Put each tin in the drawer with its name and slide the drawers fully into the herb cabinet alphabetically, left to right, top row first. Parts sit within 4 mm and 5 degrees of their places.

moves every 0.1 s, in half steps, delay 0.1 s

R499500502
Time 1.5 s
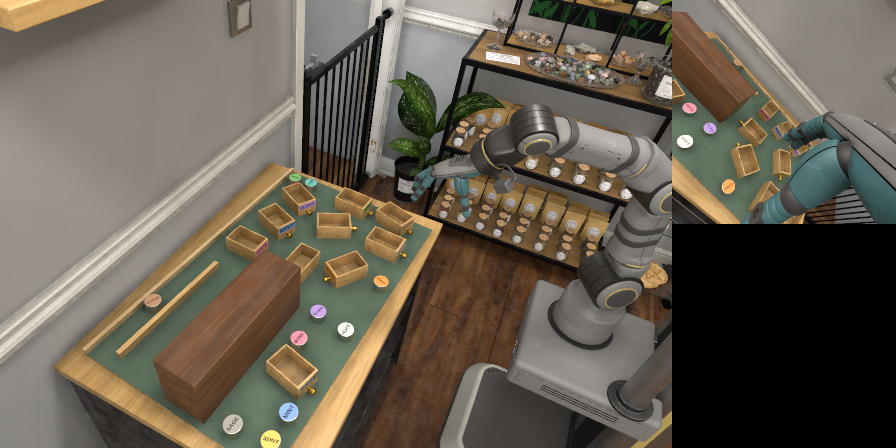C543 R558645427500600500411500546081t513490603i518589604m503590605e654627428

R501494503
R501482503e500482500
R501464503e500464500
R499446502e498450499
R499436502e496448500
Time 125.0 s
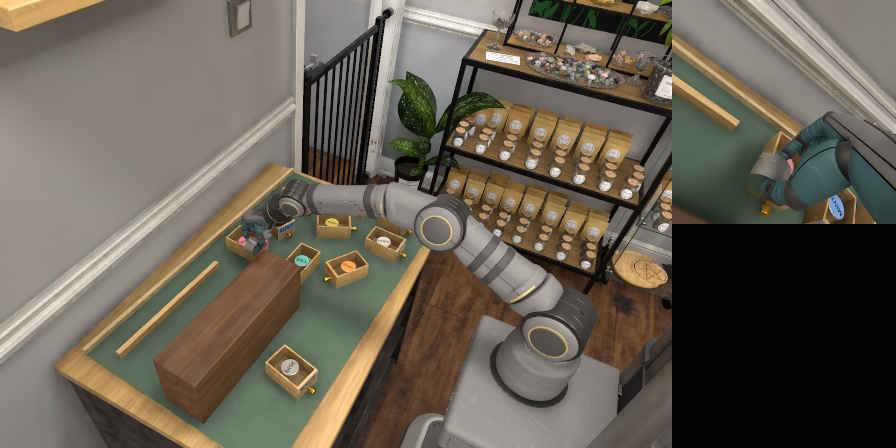C543 R464711462492600496422496563011t513523604i513556606m506538553e558648418

R561500465520478527500t502516495i502483494
R565500461520476532500
R568502461519474534500
R568502461518474535500
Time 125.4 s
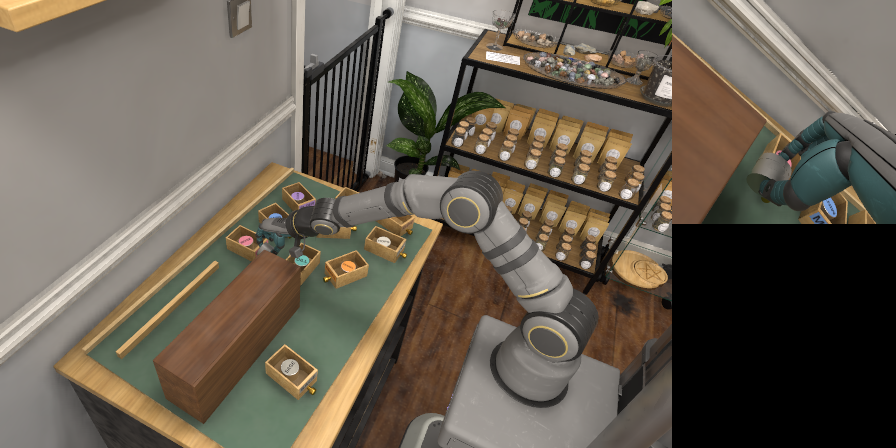C543 R475711456473596507417473548011t513523604i512555605m506538553e567629412

R567504462516474534500
R566504464515474536500
R567506467515474536500
R566506464512472536500
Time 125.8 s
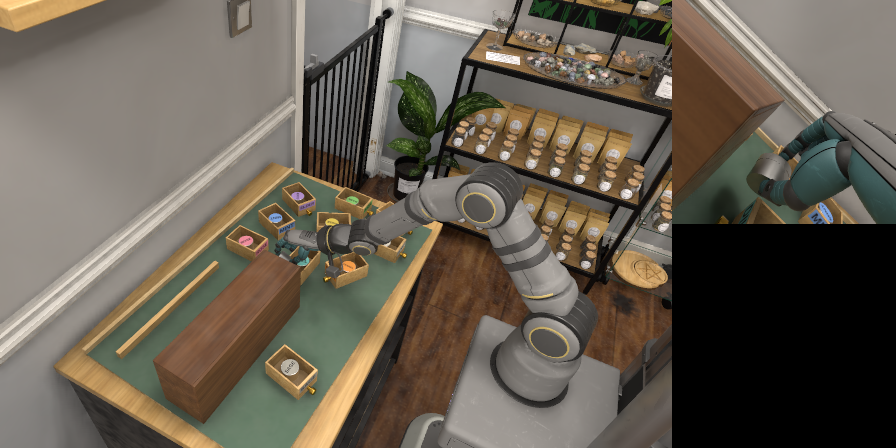C543 R486711450452587510419451531011t513523604i512555605m506538553e571624410

R565510466511472538500
R563518465508472539500
R562532466506474539500
R559544467505476537500
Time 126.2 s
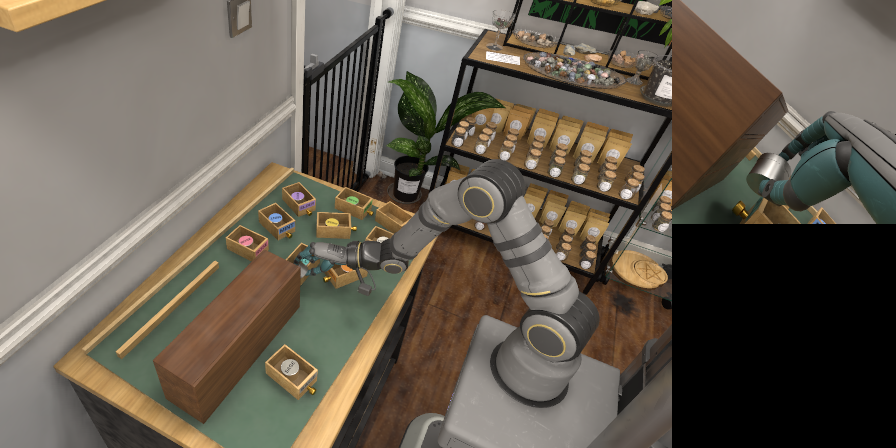C543 R495713444434575507427434517011t513523604i512555605m506538553e573625414

R551550473503478533500
R540552478503482525500
R525544487501488517500
R513532494
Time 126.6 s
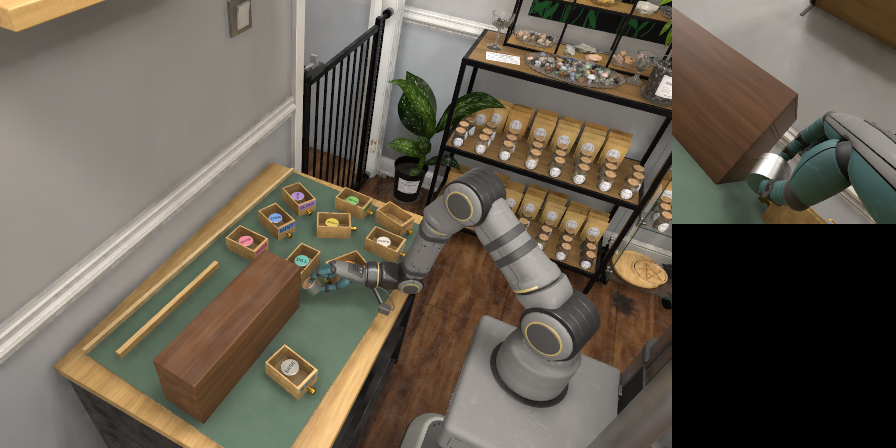C543 R503721439421562500438421507011t513523604i512555605m506538553e571637424

hold
R502506501
hold
hold
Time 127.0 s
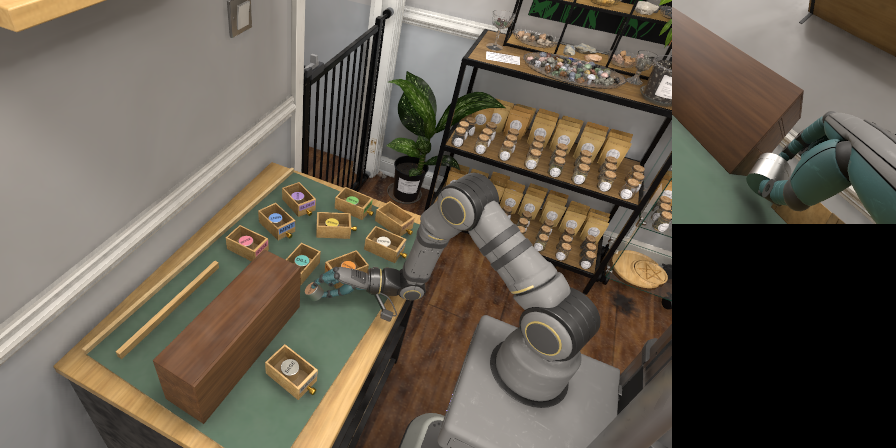C543 R504724439420560499440420506011t513522604i512555605m506538553e569642426

hold
R499506502
R499512502
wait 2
R500500500
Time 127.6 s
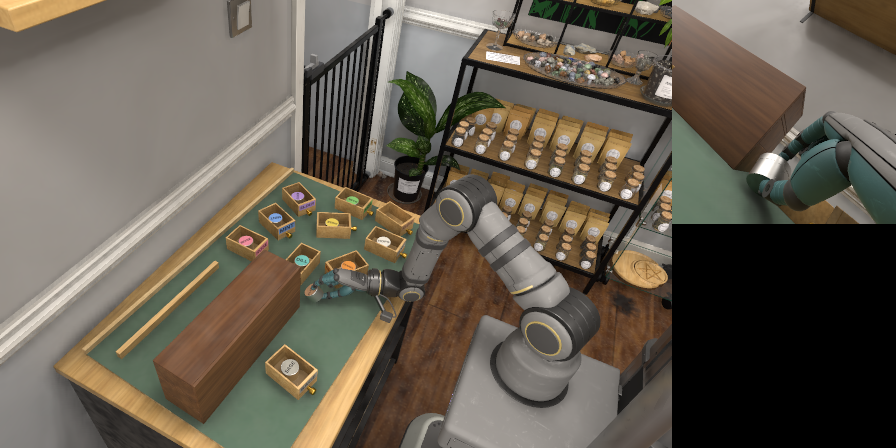C543 R504726439420560499440420506011t513522604i512555605m506538553e569643427

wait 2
Rt500508498i501492498
Rt499500500i500499500
Rt500499500i500501500
Rt500499500i500502500
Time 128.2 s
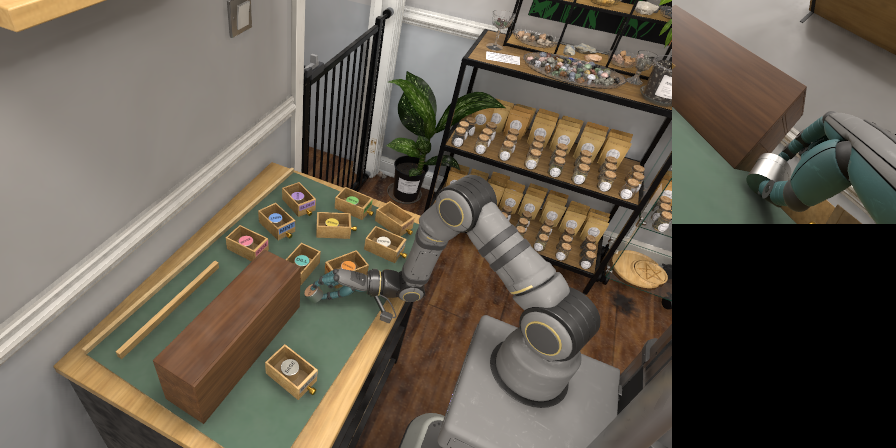C543 R504726439420560499440420506014t513521604i512557606m506538553e569643427

Rt500498500i500502500
Rt500498500i500502500
Rt500497500i500503500
hold
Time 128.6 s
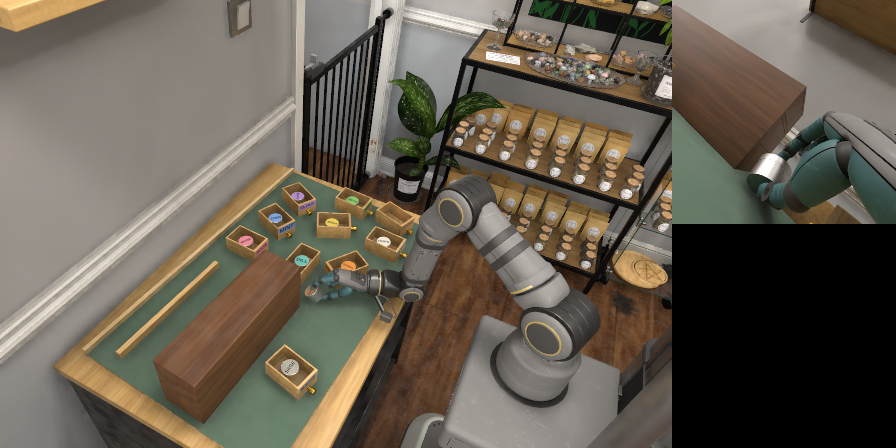C543 R504726439420560499440420506016t513519604i512559606m506538553e569643427

hold
hold
hold
R504500500
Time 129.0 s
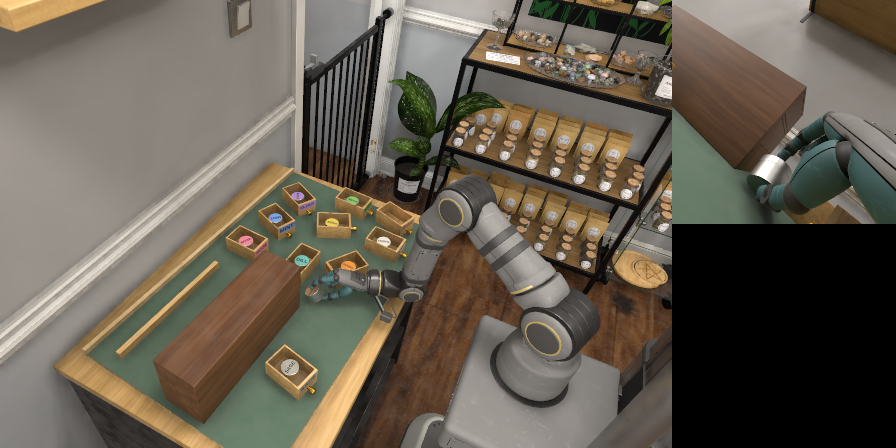C543 R504726439420560499440420506019t513517604i512561605m506538553e569643427

R510500499
R514500500
R516500498
R516502498
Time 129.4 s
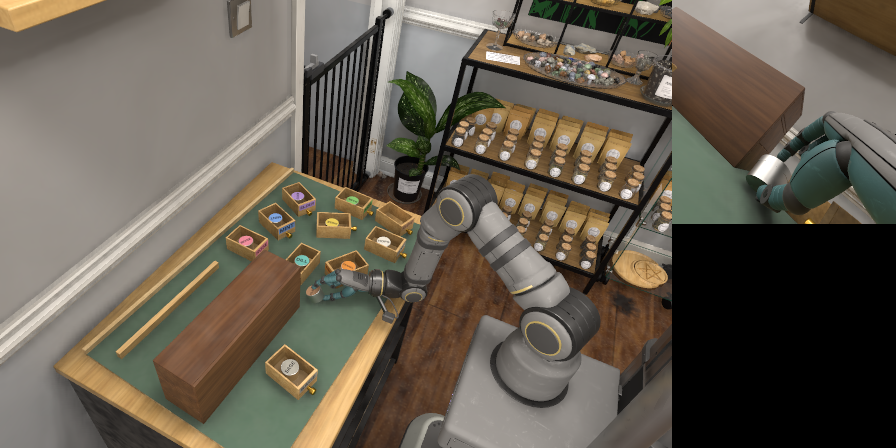C543 R506726439420560499440420506019t513517604i512561605m506538553e569643427

R516498498499502497500
R516490498499504490500
R511478498499506480500m500499502
R507470497499510468500m500499505
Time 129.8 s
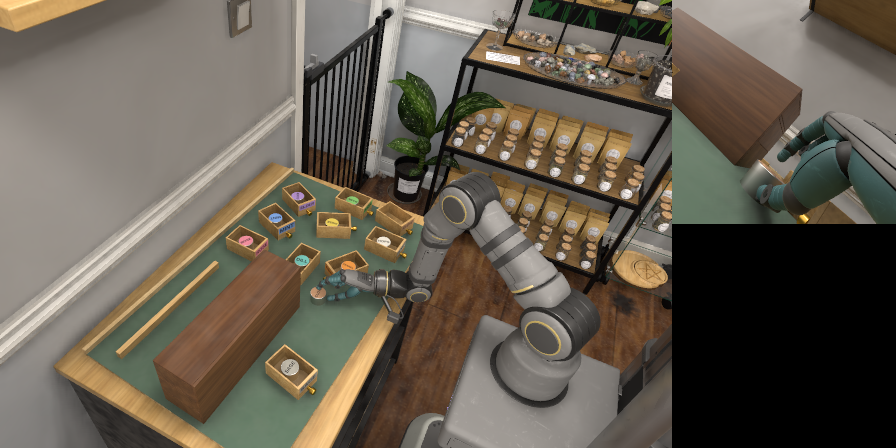C543 R509725438423564500436423507019t513517604i512561605m506538553e571639426

R503466499498512466500m500499506
R503470499498510470500m500499506
R503478499497508479500m499500505
hold
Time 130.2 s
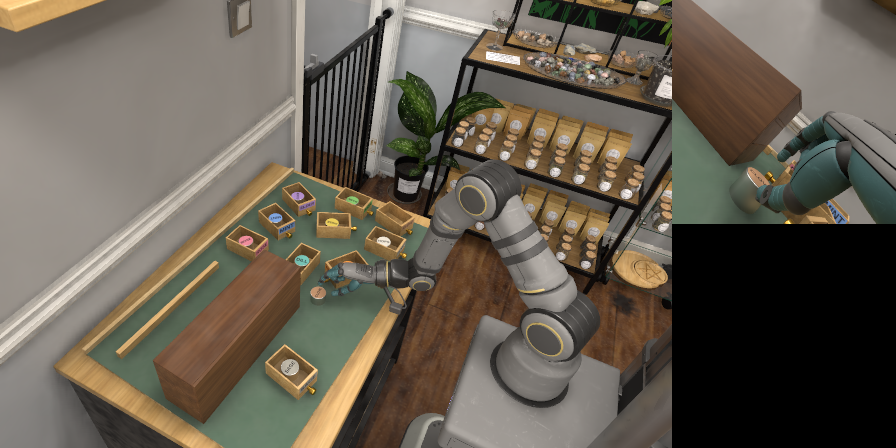C543 R510720438436577503424436512019t513517604i512561605m506536560e574627418

hold
hold
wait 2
R499498502500502496500t500498500i500502500
R496496502500504488500t500492500i500508500
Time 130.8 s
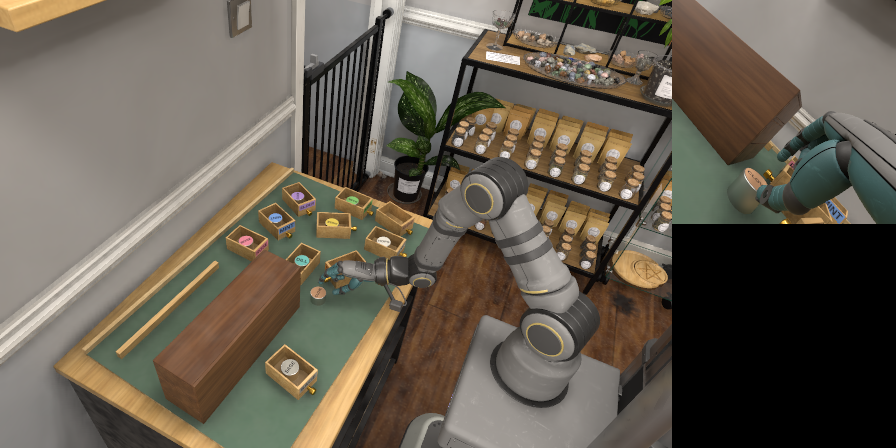C543 R510720438437578504423437513019t513517604i512561606m505536562e575626417

R492494502499508480500t500491500i500508500
R487492501498512470500t500493500
R484490502497516465500
R482488502494518461500
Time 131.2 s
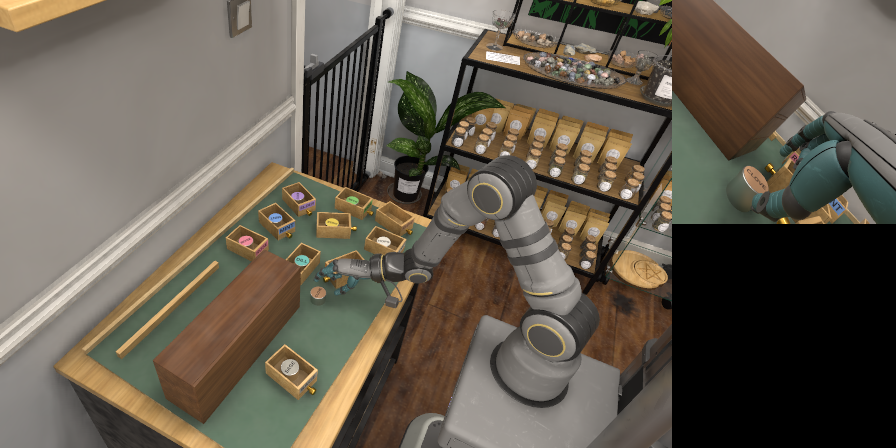C543 R509719438448585506417448518031t513509604i512569606m505537562e576622413

R482488502493520460500
R482490502491520459500
R482492502491520459500
R483492504490518460500
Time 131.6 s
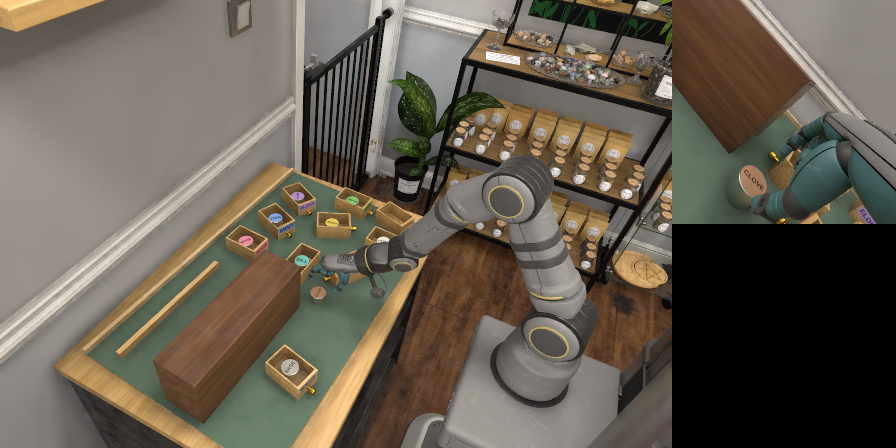C543 R506718439471595506409470530032t513508604i512570606m505537562e578616405

R483492504489518462500
R485496505490518465500
R488508507492514471500
R492524505494510480500
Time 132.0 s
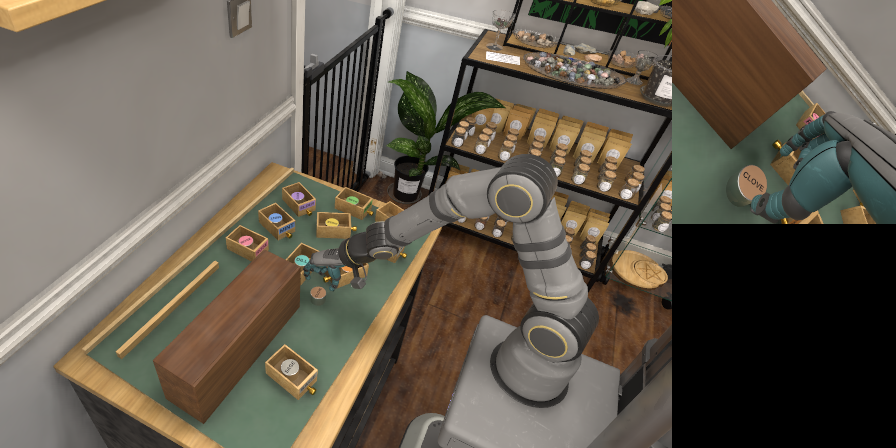C543 R504717439495600501409495542032t513508604i512570606m505537562e580616405

R496542502
R497550501
R500548500
R501538503
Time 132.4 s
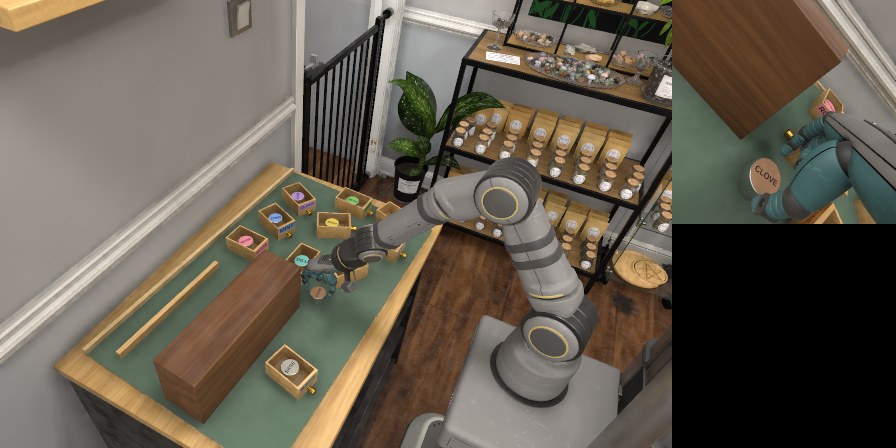C543 R504724439500600500410500544032t513508604i512570606m505537562e576619406

R502524501
hold
hold
hold
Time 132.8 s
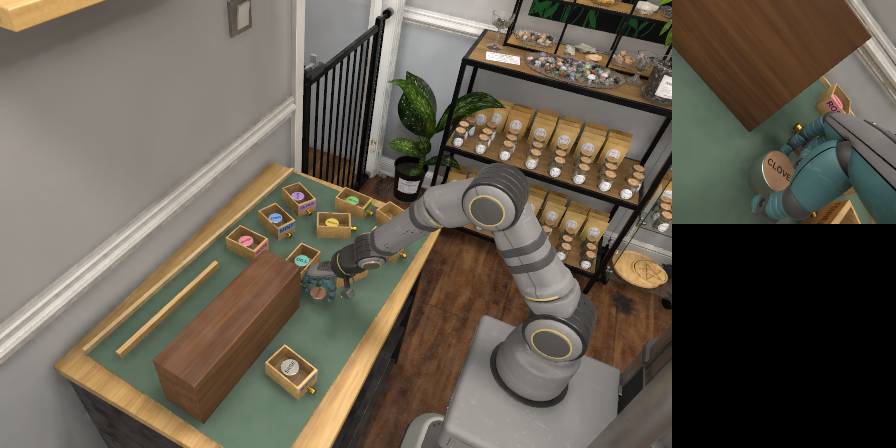C543 R504728439500600500410500544032t513509604i512570606m505537562e571621405

Rt500504500i500498500
R501498498t500506500i500496500
Ri500496500
Rt500505500i500495500
Rt500504500i500495500
Rt500504500i500494500
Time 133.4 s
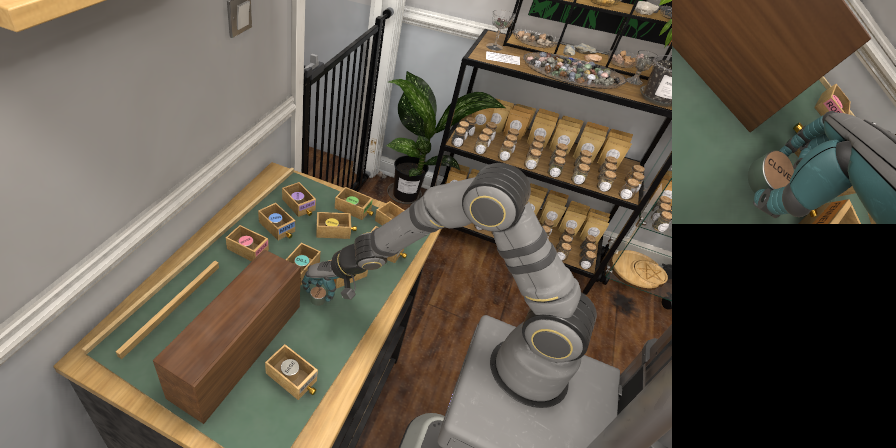C543 R504728439500600500410500544024t513514605i512565606m505537562e571621404

Rt500504500i500494500
R502498501t500503499i500496499
R502490501t500508498i501491498m500500498
R504476505t501513497i502487497m500500497
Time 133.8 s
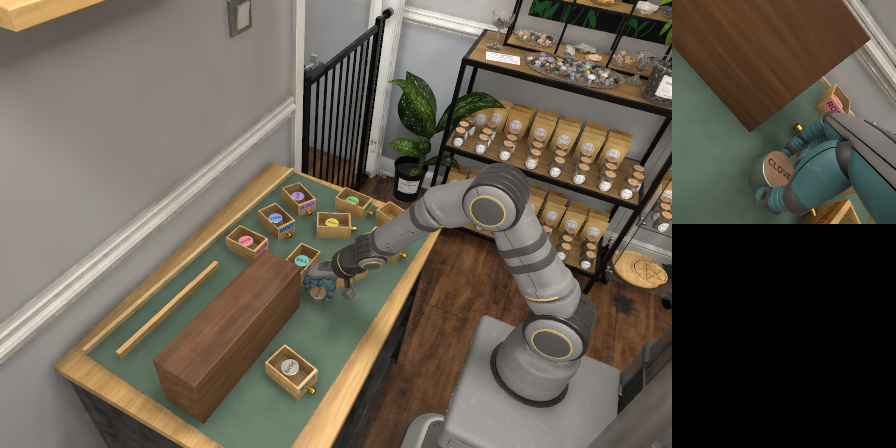C543 R504728439500600500410500544021t513515604i512562606m505536562e571621404

R511454516498500499500i502487497
R523438534t501514497i501486497m500500497
R541434558500498500500i501486497
R554440578501494498500m501500497
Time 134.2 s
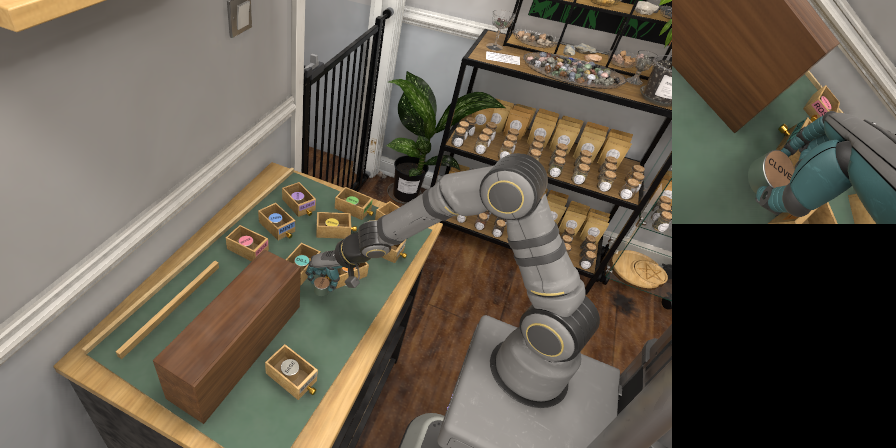C543 R507719444500600500410500544020t513517604i512561605m505537558e583617411

R565460595500494500500
R572476606500494500500
R576488611499494502500m500500498
R579494613499494502500
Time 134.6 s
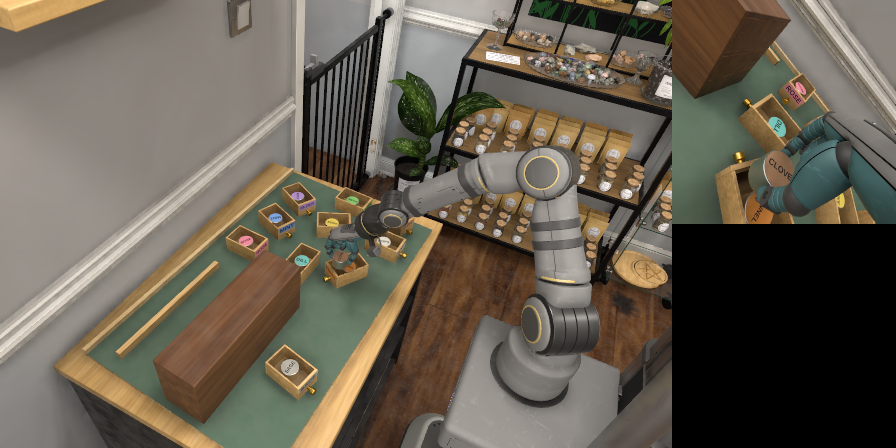C543 R519714460501600500408501540020t513517604i512561605m506537556e602622425

R579498613499494502500
R580500612500494500500m500501498e592574553
R579500610500492500500
R579500610500492500500
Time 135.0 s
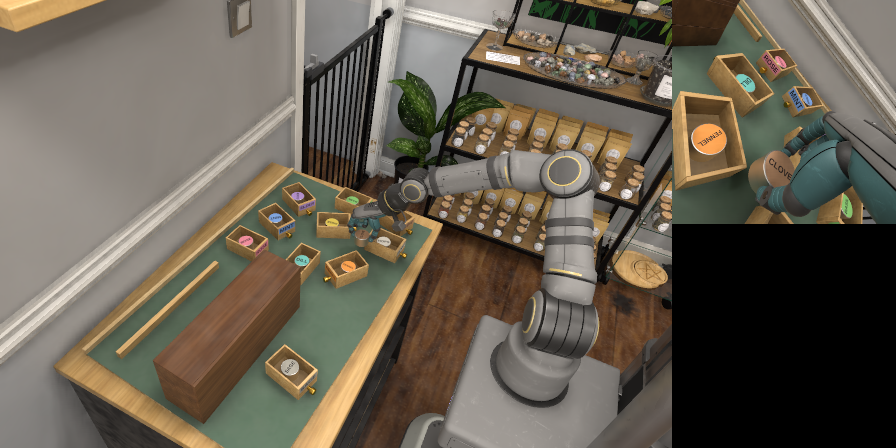C543 R533713480500600500407500536020t513517604i512561605m506537553e619634435

R578500612500492500500
R577502609501494498500
R575504606501494498500
R568506597501494498500
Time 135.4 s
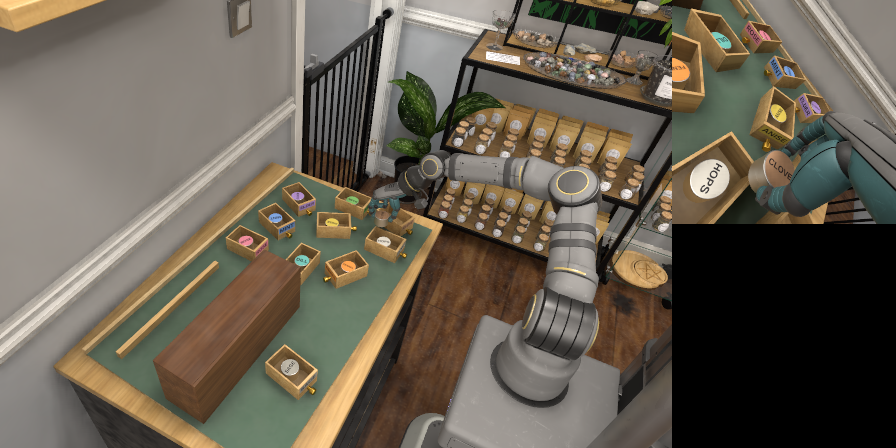C543 R545713497500600500405501533020t513517604i512561605m506538553e625644439

R554508578
R538508556
R519506529500498500500
R507502512
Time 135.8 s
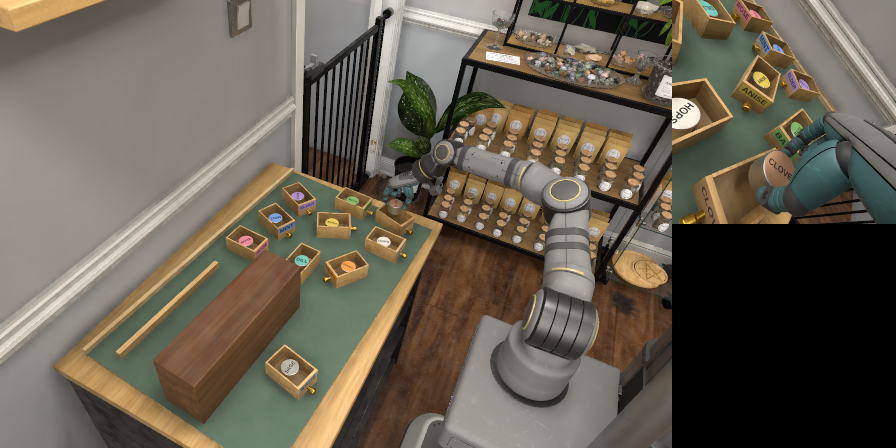C543 R555715510501600499405501530020t513517604i512561605m506538553e625653442

hold
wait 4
R497500501
hold
hold
